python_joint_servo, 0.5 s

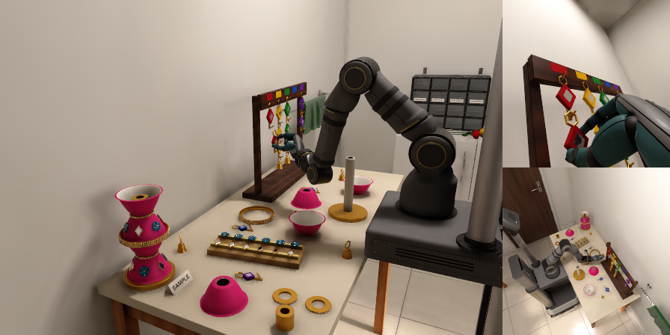R joints -1 39 -6 126 32 -93 52, 544 -121 216, 99 -10 -7, -4 -80 59, 14, tips 13 20 105, 13 55 106, 6 37 53. Torso joints 526. Base. Camera 17 1027 537, 46 -83 -31, -88 -47 -3
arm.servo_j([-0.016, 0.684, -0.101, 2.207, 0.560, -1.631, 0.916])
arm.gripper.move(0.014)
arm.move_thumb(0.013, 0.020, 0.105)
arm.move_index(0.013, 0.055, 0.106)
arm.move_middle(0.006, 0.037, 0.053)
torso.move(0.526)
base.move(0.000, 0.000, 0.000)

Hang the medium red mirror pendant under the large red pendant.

arm.servo_j([0.053, 0.729, -0.210, 2.133, 0.359, -1.657, 1.011])
arm.gripper.move(0.000)
arm.move_thumb(0.014, 0.033, 0.102)
arm.move_index(0.015, 0.044, 0.102)
